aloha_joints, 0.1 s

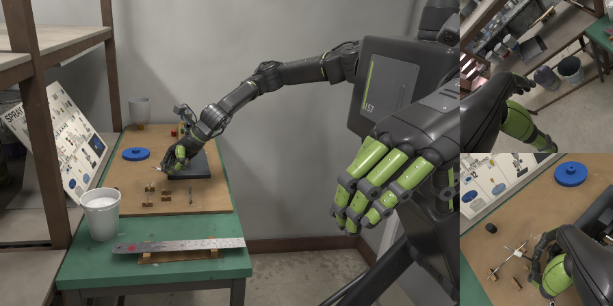R joints 62 55 -85 97 -143 55 -41, 569 -262 62, 40 53 -75, 45 -82 -35, 0, tips 19 39 106, 21 53 108, 6 45 63, -10 43 56, -22 42 51. L joints 53 111 -30 130 98 -67 30, 334 386 351, 0 0 -100, -100 0 0, 96, tips 15 12 123, 21 -106 124, 4 -106 125, -13 -107 122, -28 -104 102. Torso joints 453. Base. Camera 559 648 534, -17 -90 -40, -98 17 4
[0.930, 1.938, -0.531, 2.268, 1.712, -1.177, 0.521, 1.00, 0.015, 0.012, 0.123, 0.021, -0.106, 0.124, 0.004, -0.106, 0.125, -0.013, -0.107, 0.122, -0.028, -0.104, 0.102, 1.089, 0.954, -1.484, 1.700, -2.489, 0.964, -0.709, 0.00, 0.019, 0.039, 0.106, 0.021, 0.053, 0.108, 0.006, 0.045, 0.063, -0.010, 0.043, 0.056, -0.022, 0.042, 0.051, 0.453, 0.000, 0.000, 0.000]

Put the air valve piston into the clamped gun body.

[0.931, 1.939, -0.531, 2.268, 1.712, -1.177, 0.521, 1.00, 0.015, 0.012, 0.123, 0.021, -0.106, 0.124, 0.004, -0.106, 0.125, -0.013, -0.107, 0.122, -0.028, -0.104, 0.102, 1.036, 0.965, -1.412, 1.753, -2.508, 1.030, -0.444, 0.00, 0.020, 0.047, 0.102, 0.021, 0.045, 0.103, 0.006, 0.044, 0.063, -0.010, 0.043, 0.055, -0.021, 0.042, 0.051, 0.453, 0.000, 0.000, 0.000]
